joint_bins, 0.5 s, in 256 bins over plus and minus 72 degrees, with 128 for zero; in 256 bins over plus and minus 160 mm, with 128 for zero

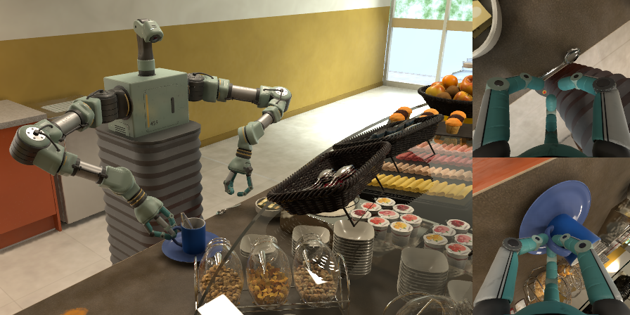R joints 88 70 -125 127 -147 32 -149, 427 -249 66, 43 43 -79, 59 52 61, 5, tips 0 -14 145, 7 5 146, -7 5 146. L joints 79 48 -108 128 -127 62 -22, 358 121 55, 1 -38 -93, 2 -93 38, 25, tips 0 20 132, 18 -10 133, -18 -10 133. Torso joints 493. Camera 1482 -1088 827, -63 69 -35, 74 67 -1

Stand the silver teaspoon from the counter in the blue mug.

129 128 127 128 129 129 127 0 128 112 137 143 140 141 113 141 142 127 127 128 126 128 127 127 46 128 128 128 128 128 128 128 128 128 128
